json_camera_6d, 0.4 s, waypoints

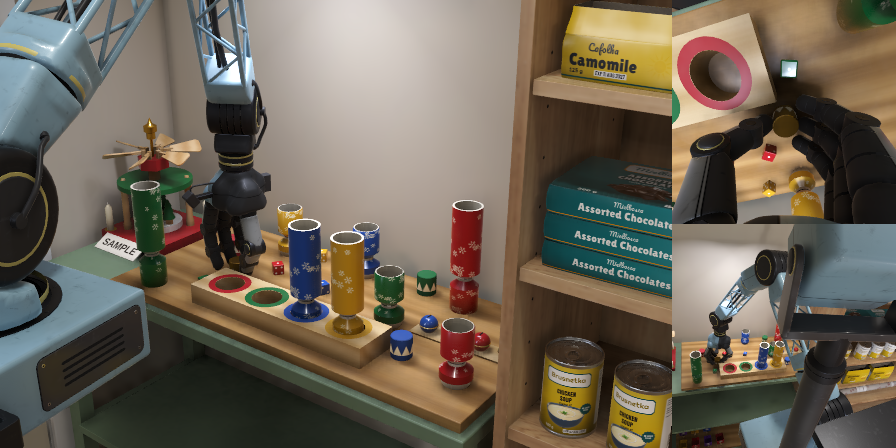R -174 63 1602, -2 91 40, -56 -34 75, 30, tips 0 -26 175, 30 23 177, 0 28 178, -30 23 177. Camera 717, -1 -93 -38
{"arm": {"position": [-0.174, 0.063, 1.602], "rotation": [-0.828, 0.215, -0.518, -0.561, -0.344, 0.753], "gripper": 0.030, "thumb": [0.000, -0.026, 0.175], "index": [0.030, 0.023, 0.177], "middle": [0.000, 0.028, 0.178], "ring": [-0.030, 0.023, 0.177]}}

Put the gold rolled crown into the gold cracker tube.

{"arm": {"position": [-0.173, 0.038, 1.590], "rotation": [-0.828, 0.215, -0.518, -0.561, -0.344, 0.753], "gripper": 0.015, "thumb": [0.000, -0.021, 0.173], "index": [0.030, 0.021, 0.177], "middle": [0.000, 0.021, 0.177], "ring": [-0.030, 0.021, 0.177]}}
